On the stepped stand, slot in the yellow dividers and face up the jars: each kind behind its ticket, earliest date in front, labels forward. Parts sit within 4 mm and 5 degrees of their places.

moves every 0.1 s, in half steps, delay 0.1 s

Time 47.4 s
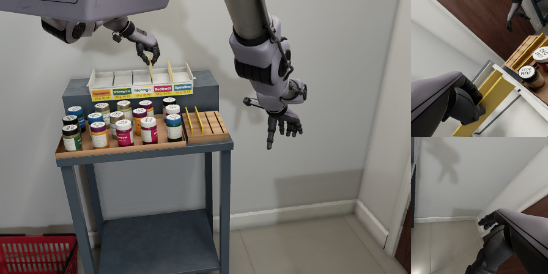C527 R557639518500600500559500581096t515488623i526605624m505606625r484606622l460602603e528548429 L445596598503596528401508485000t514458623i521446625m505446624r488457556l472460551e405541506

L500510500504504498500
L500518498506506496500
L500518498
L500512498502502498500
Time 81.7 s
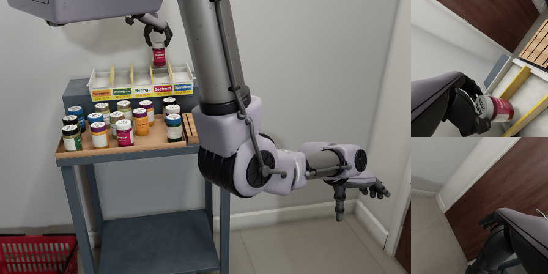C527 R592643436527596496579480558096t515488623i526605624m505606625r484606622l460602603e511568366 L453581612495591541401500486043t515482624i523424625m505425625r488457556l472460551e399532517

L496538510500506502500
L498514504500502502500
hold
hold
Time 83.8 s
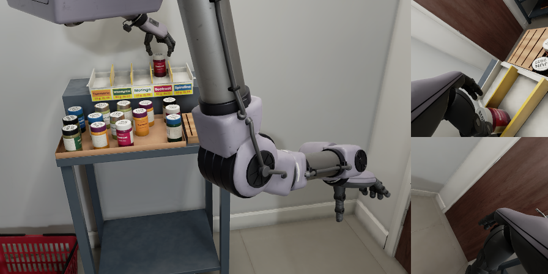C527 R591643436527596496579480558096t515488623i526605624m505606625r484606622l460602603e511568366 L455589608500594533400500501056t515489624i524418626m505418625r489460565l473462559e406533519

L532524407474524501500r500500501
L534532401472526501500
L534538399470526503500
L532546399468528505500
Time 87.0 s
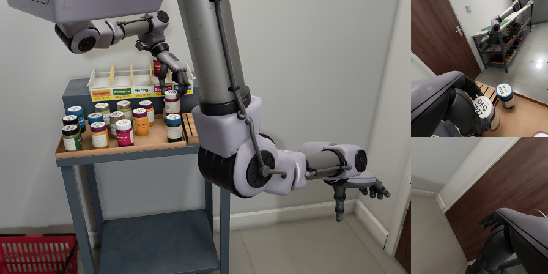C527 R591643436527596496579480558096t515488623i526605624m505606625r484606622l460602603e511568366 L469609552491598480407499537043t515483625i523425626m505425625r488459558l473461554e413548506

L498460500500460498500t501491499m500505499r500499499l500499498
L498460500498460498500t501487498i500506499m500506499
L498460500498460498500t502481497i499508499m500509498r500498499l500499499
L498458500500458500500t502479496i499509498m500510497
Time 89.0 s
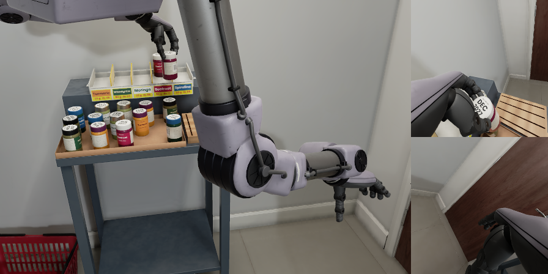C527 R591643436527596496579480558096t515488623i526605624m505606625r484606622l460602603e511568366 L468577560520597489453500412043t515483625i523425626m505425625r488457556l472460551e373528503

L481498537500460500500
L483498537500460500500
L487498537500460500500
L487500537500458500500
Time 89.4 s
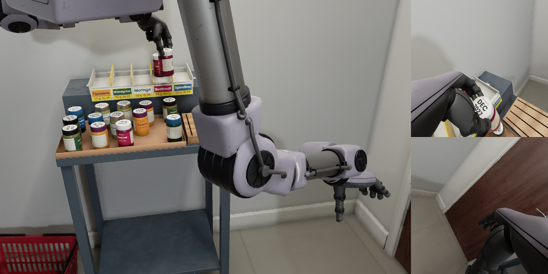C527 R591643436527596496579480558096t515488623i526605624m505606625r484606622l460602603e511568366 L464576568522597495480500402043t515483625i523425626m505425625r488457556l472460551e377534502

L489500536502458502500
L489500536502460502500
L491500536500460500500
L489500536500460500500
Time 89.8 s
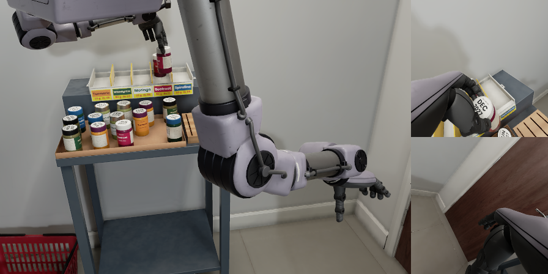C527 R592643436527596496579480558096t515488623i526605624m505606625r484606622l460602603e511568366 L462576576523597502509500400043t515483625i523425626m505425625r488457556l472460551e387544499

L489500536500458502500
L489500536500458502500
L492498538500458500500
L490498538502460500500
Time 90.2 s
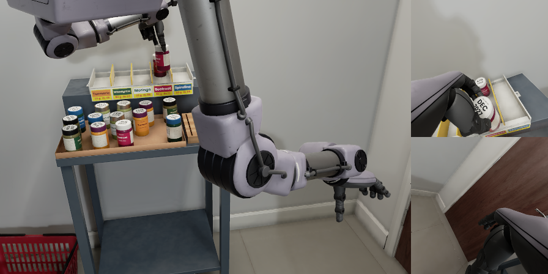C527 R592643436527596496579480558096t515488623i526605624m505606625r484606622l460602603e511568366 L459576584521597508538500408043t515483625i523425626m505425625r488457556l472460551e400550500

L490498538502460502500
L489500536500460502500
L491500536500458500500
L489500536500458500500
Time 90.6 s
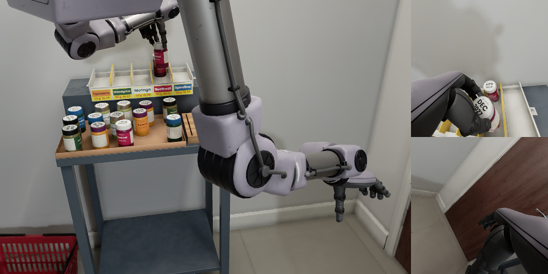C527 R591643436527596496579480558096t515488623i526605624m505606625r484606622l460602603e511568366 L457576592518597514563500422043t515483625i523425626m505425625r488457556l472460551e413552502

L491502530500462502500
L495500518500476502500
hold
hold
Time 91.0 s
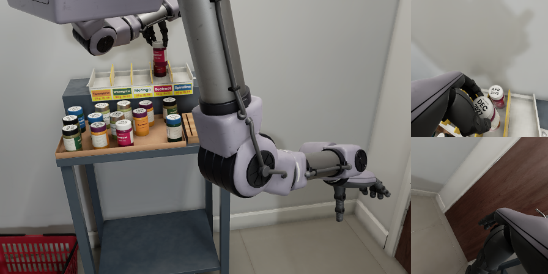C527 R592643436527596496579480558096t515488623i526605624m505606625r484606622l460602603e511568366 L456576597514597517579500438043t515483625i523425626m505425625r488457556l472460551e424550506

hold
L496504510502484500500
L495510520502466500500
L497520522500458500500
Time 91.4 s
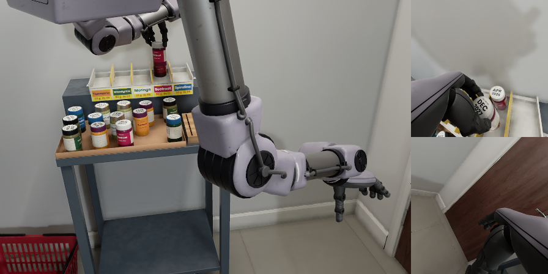C527 R591643436527596496579480558096t515488623i526605624m505606625r484606622l460602603e511568366 L455577598512597519583500444043t515483625i523425626m505425625r488457556l472460551e426550506

L501528516500460500500
L500536510500460500500
L500540504500462500500
L500536502500468500500
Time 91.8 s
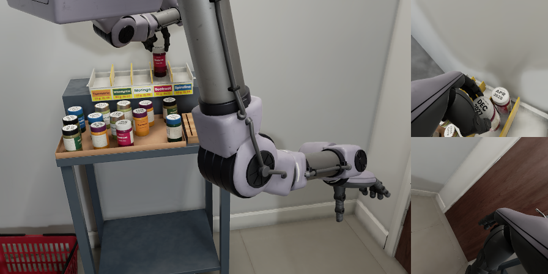C527 R591643436527596496579480558096t515488623i526605624m505606625r484606622l460602603e511568366 L454583601507597522595500470043t515483625i523425626m505425625r488457556l472460551e438546510

L502532500500474500500
L502518500
L502506500500494500500
hold
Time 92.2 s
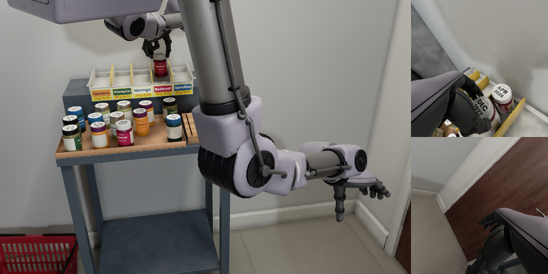C527 R592643436527596496579480558096t515488623i526605624m505606625r484606622l460602603e511568366 L455589601503597522599500485043t515483625i523425626m505425625r488457556l472460551e445542512

hold
L498508506
L496516512498500500500
L496518512
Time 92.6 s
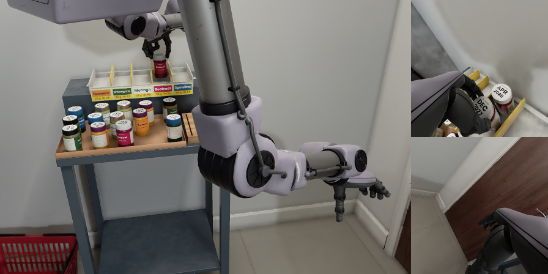C527 R591643436527596496579480558096t515488623i526605624m505606625r484606622l460602603e511568366 L454590602503597522599500486043t515483625i523425626m505425625r488457556l472460551e446541512

L500514508t501490498i500505499m500505499
L500512502t500497500i500502500m500502500
L500508500t500501500i500499500m500499500
hold
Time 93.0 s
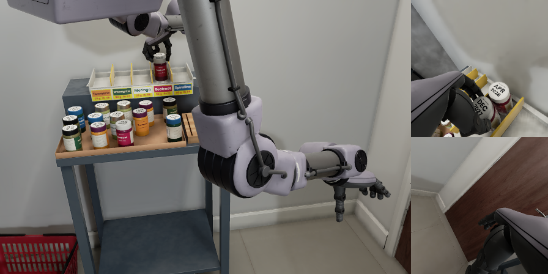C527 R591643436527596496579480558096t515488623i526605624m505606625r484606622l460602603e511568366 L454593603503598521599500486045t515484625i523425626m505425626r488457556l472460551e448539513

Li500499500m500499500
Lt500501500i500499500m500499500
L500498500t500503500i500497500m500497500
L500488500t500506500i501494500m500494500r500501503l500501502
L500478498t500503500m500495500r500502506l500501504
L499474484498504502500r500503507l500501504
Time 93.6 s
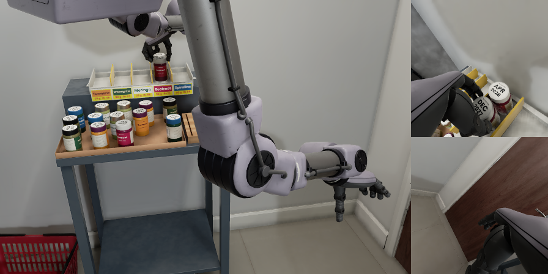C527 R591643436527596496579480558096t515488623i526605624m505606625r484606622l460602603e511568366 L454592603503598522599500486052t515488625i523421626m505420626r488457556l472460551e448539513

L501480466494508504500r500502506l500501505
L506494446490514504500t500499500r500501504l500501504
L511506433486518505500l500501503
L517518421484522505500l500501502
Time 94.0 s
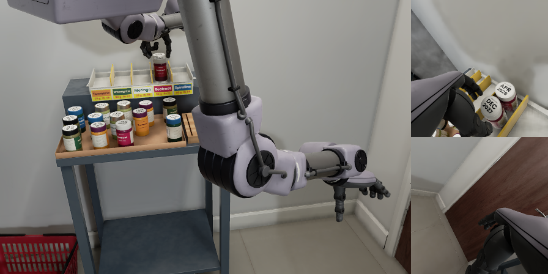C527 R591643436527596496579480558096t515488623i526605624m505606625r484606622l460602603e511568366 L454588597502598518598501480057t515489625i524418626m505418626r489460564l473462558e443545509

L521526417482522507500r500500501
L526538409480524509500
L530544405478526509500
L532548403478526509500
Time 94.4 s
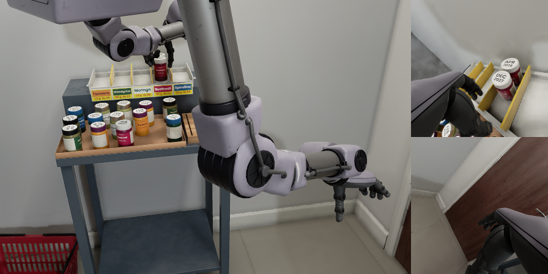C527 R591643436527596496579480558096t515488623i526605624m505606625r484606622l460602603e511568366 L458593580500600506594503465056t515489625i524418626m505418625r489460566l473463559e439554499

L532550403478526511500
L532552405479524513500
L532554405479522513500
L530552409479520513500
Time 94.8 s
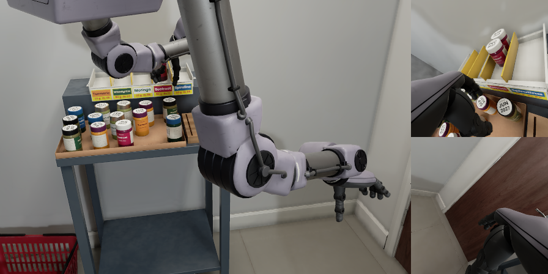C527 R591643436527596496579480558096t515488623i526605624m505606625r484606622l460602603e511568366 L465603559492599492585503448056t515489625i524418626m505418625r489460566l473463559e441561484

L528548413479518513500
L525542419479514515500
L519534429479510515500
L514524443481506513500
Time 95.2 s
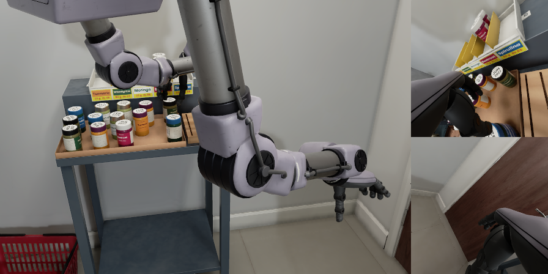C527 R591643436527596496579480558096t515488623i526605624m505606625r484606622l460602603e511568366 L470613541480596479578502437056t515489625i524418626m505418626r489460566l473463559e447564472

L508516456482500511500
L503508474488498506500
hold
L500500500
